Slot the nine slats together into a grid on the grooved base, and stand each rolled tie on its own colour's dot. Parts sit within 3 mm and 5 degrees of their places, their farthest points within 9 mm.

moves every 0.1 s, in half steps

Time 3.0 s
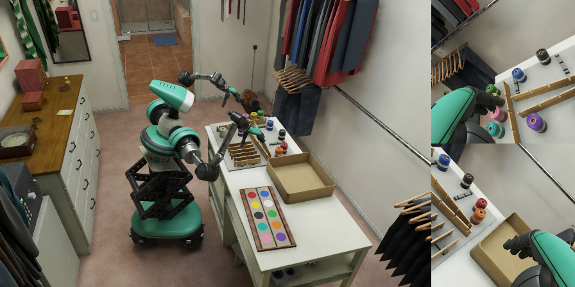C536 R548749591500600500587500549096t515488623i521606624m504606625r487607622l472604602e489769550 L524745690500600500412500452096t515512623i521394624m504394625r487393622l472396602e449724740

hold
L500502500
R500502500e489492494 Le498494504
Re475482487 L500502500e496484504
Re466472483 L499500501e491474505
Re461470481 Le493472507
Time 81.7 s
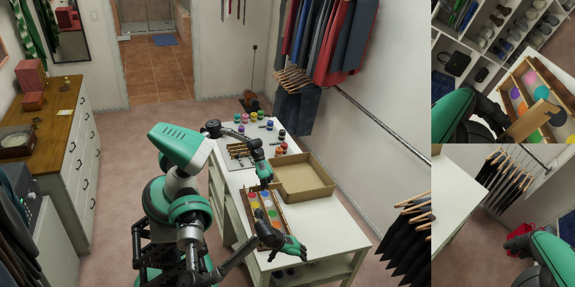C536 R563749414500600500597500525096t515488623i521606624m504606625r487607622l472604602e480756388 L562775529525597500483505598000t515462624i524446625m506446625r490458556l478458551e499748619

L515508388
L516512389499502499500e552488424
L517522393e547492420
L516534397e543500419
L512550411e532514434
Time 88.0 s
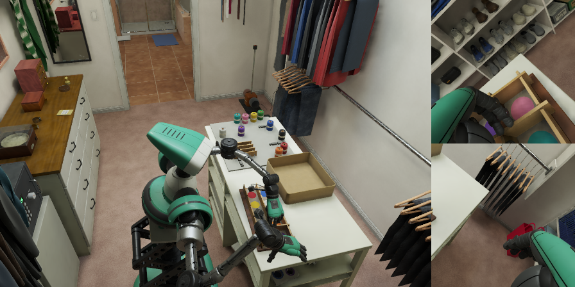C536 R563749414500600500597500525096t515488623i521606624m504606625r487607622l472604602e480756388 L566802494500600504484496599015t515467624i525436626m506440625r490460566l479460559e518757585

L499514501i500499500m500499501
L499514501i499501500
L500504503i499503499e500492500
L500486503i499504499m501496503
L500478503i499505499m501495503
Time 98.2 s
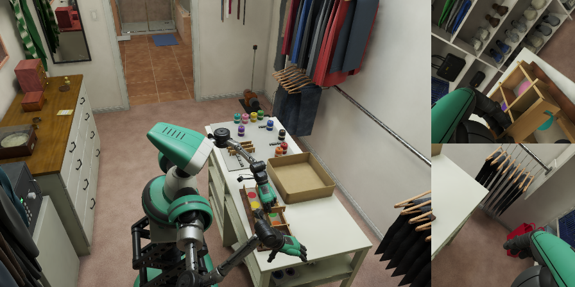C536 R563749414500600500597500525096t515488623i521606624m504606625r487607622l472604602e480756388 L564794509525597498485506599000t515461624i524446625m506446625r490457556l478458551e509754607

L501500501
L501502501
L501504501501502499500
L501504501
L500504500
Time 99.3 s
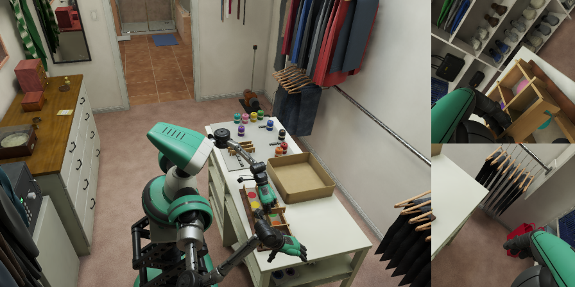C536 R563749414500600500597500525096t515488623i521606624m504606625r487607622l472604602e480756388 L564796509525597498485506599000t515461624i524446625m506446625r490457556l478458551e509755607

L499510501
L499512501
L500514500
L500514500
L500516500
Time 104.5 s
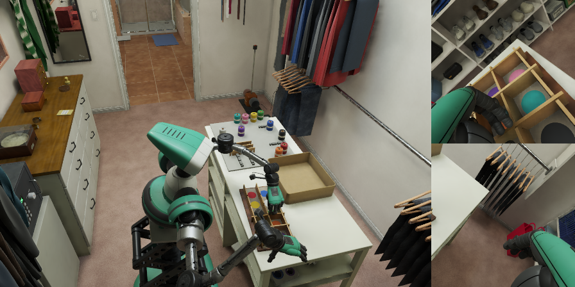C536 R563749415500600500597500525096t515488623i521606624m504606625r487607622l472604602e480756388 L570800514501600504485496599015t515467624i524436626m507439625r490460566l479461559e513757598

Li500503500
Li500504499
L500496500t500501500i499502499m500499500
L501482501i500500499
L498466507
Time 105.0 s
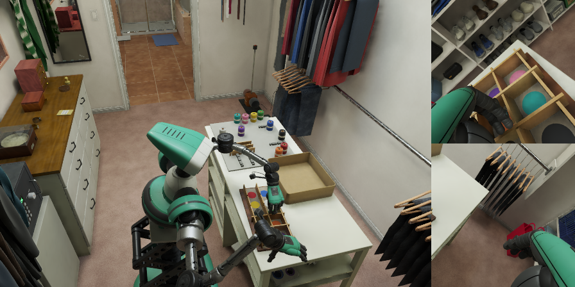C536 R563749414500600500597500525096t515488623i521606624m504606625r487607622l472604602e480756388 L570799513501600504485496599015t515468624i524438625m507438625r490460566l479461559e513757598

L492464536500498497500e487480530
L485470570e470484559
L479482597500498497500e456496574
L476488608499500496500e445504579
L474496612499498496500e438508580
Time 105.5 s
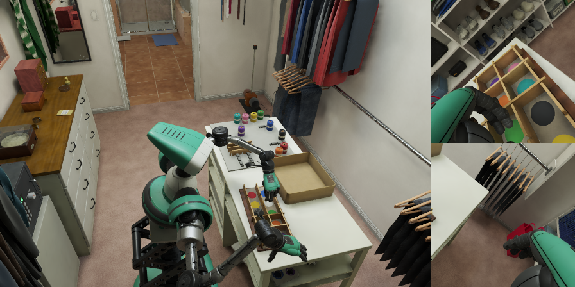C536 R563749415500600500597500525096t515488623i521606624m504606625r487607622l472604602e480756388 L566792531504600504483496599016t515468624i524438625m507438626r490460566l479461559e505754613

L475498611499498496500e435510574
L475500611499498496500e431510567
L477498612499498496500e427508560
L477500612499498496500e426506553
L475500611497498494500e424506547
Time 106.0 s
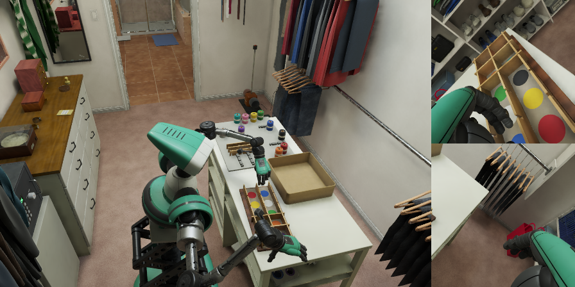C536 R563749414500600500597500525096t515488623i521606624m504606625r487607622l472604602e480756388 L560792560509600503481499598016t515468624i524438625m507438626r490460566l479461559e486757630

L475502611499500493500e424506541
L475500611500498494500e430504533
L475502611499498496500e429504529
L477500612500498494500e432500523
L477498612499498493500
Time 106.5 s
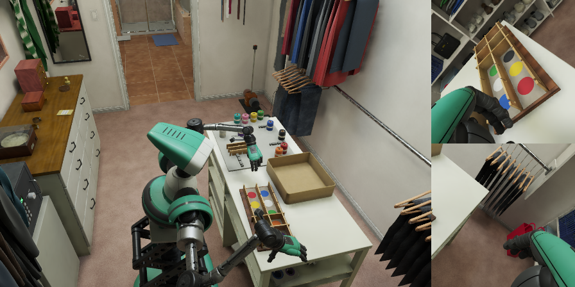C536 R563749414500600500597500525096t515488623i521606624m504606625r487607622l472604602e480756388 L554792589515599502480502598016t515468624i524438625m507438626r490460566l479461559e467758639

L475498611499498493500
L475500611499498496500
L477500609500498494500
L477504609500498494500
L475504611500498494500
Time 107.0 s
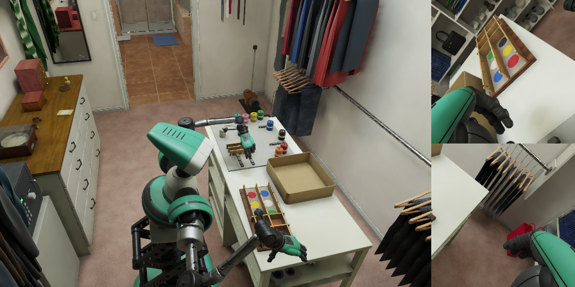C536 R563749414500600500597500525096t515488623i521606624m504606625r487607622l472604602e480756388 L548792618521598501478504598016t515468624i524438625m507438626r490460566l479461559e454758641

L475506611499498496500
L477508609499498496500
L479516597
L483520580500498497500e497496500
L489524553
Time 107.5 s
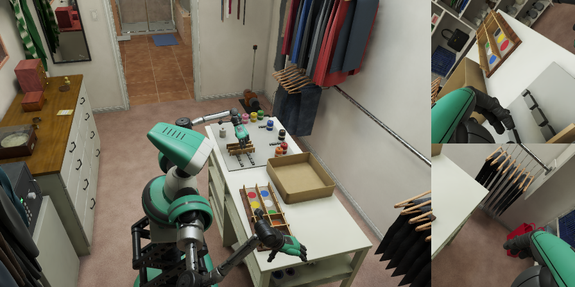C536 R563749415500600500597500525096t515488623i521606624m504606625r487607622l472604602e480756388 L542796644525597500477506597016t515468624i524438625m507438626r490460566l479461559e451758641

L494524529501500499500
L498518510
hold
hold
hold
hold
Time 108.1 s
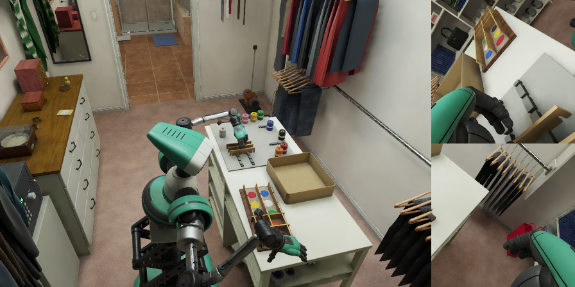C536 R563749414500600500597500525096t515488623i521606624m504606625r487607622l472604602e480756388 L541799648525597500477506597016t515468624i524438625m507438626r490460566l479461559e451758641

L499506499
L499514499
L499522499
L500526500
L500528500
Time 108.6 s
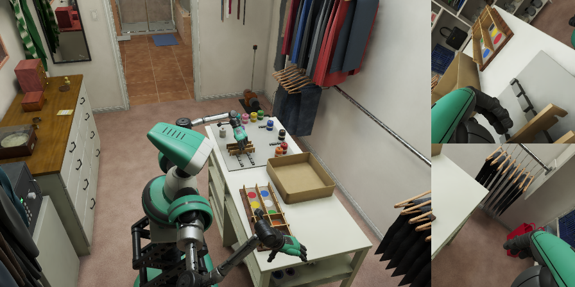C536 R563749414500600500597500525096t515488623i521606624m504606625r487607622l472604602e480756388 L541803647525597500477506597016t515468624i524438625m507438626r490460566l479461559e451759641

L500526500
L500520500
L500512500
hold
hold
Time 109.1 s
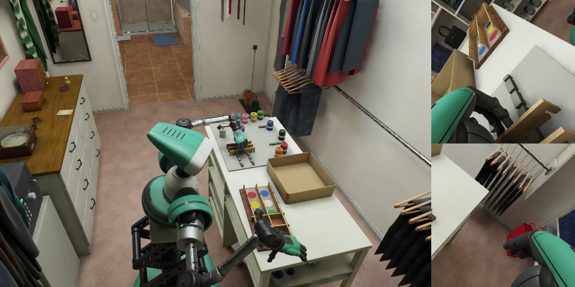C536 R563749414500600500597500525096t515488623i521606624m504606625r487607622l472604602e480756388 L541808647525597500477506597016t515468624i524438625m507438626r490460566l479461559e451760641

hold
Lt500495500i500504500m499506500
hold
L500500500t500495500i500504500m500506500
Lt500495500i500505500m500506500
Lt500495500m500506500
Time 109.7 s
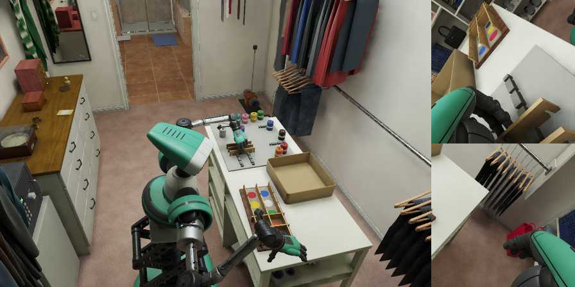C536 R563749414500600500597500525096t515488623i521606624m504606625r487607622l472604602e480756388 L541808647525597500477506597003t515463625i524444625m506445626r490460566l479461559e451760641

Lt500500499i500505500m500501499
Lt500500499i500505500
Lt501493498i499501499m500504498
Lt501486497i498502499m500507498r500500498l500499498
Lt502481494i498504497m499509496r500500497l501500497
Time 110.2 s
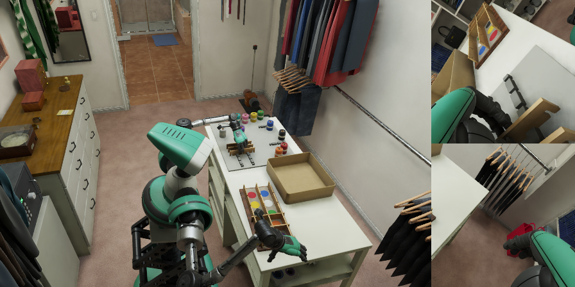C536 R563749414500600500597500525096t515488623i521606624m504606625r487607622l472604602e480756388 L541808647525597500477506597001t515462625i523445626m507446626r490460565l478461558e451760641

L499490499i499506497m499509496r500500497l501499497
L499474499t502484494i499507497m499510495r500500497l501499497
L500448494r500500497
L502422487r500500497l500500498
L506408468r500500497l500500498
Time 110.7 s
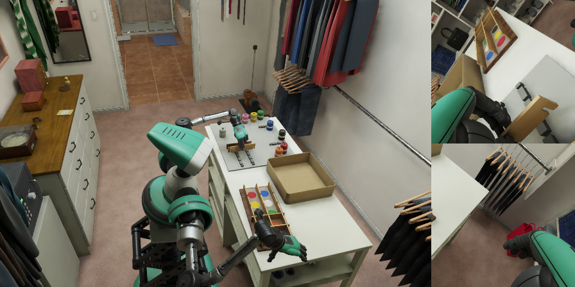C536 R563749414500600500597500525096t515488623i521606624m504606625r487607622l472604602e480756388 L542795646526597500477506597000t515461625i524445625m507446626r490460560l479460554e451758641

L510412442
L513428421501502501500r500499497l500499498
L515444406
L517460396500502500500
L519476392t501485495r500499499l500499499e510492499
